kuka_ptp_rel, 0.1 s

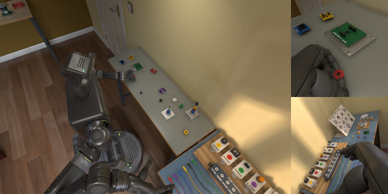R joints 90 143 -42 137 102 -63 98, 206 -462 1321, 79 29 -54, 32 -95 -4, 96, tips 15 -12 123, 21 106 124, 4 106 125, -13 107 122, -28 104 102. L joints -15 46 -9 122 -4 -85 123, 356 418 846, 47 -5 -88, -10 -99 0, 8, tips 19 -30 106, 18 -62 108, 7 -44 67, -10 -40 60, -21 -40 54. Torso joints 357. Base. Camera 126 -534 1962, 19 53 -83, 94 -34 -1

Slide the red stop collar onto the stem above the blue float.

R: PTP_REL {A1 0.04, A2 0.03, A3 -0.02, A4 -0.01, A5 0.03, A6 -0.01, A7 -0.05}
L: PTP_REL {A1 -0.13, A2 0.51, A3 0.57, A4 1.22, A5 0.47, A6 -0.60, A7 -0.46}
L: GRIP(0.0)
L: SET_middle({middle_x 0.0, middle_y 0.0, middle_z -1.9})
L: SET_ring({ring_x 0.1, ring_y -0.2, ring_z -1.7})
L: SET_little({little_x -0.3, little_y -0.8, little_z -1.2})
